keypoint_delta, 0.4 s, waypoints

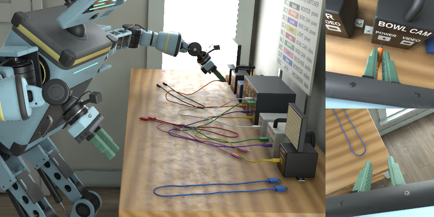R -113 526 1158, 70 71 -12, -18 0 -98, 30. L 316 627 2277, 71 71 0, 1 -1 -100, 11. Base. Camera 679, 1 33 94, 100 -4 0

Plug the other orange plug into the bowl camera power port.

R500500500 L499501499501500509501500489 B500500500
